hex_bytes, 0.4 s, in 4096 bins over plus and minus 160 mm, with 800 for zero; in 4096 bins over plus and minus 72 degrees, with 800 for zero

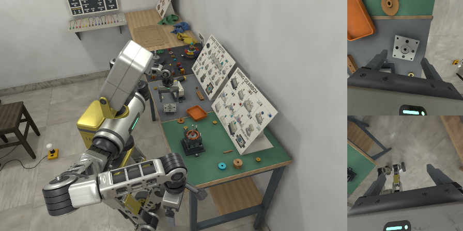R -27 762 406, 0 100 0, -27 0 -96, 110. L -75 969 1218, 0 100 0, -100 0 -2, 90. Base. Camera 1055, -3 67 74, 100 5 0

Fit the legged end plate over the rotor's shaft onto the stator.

8008008008008008000007FC80A8298008008002D9800800800
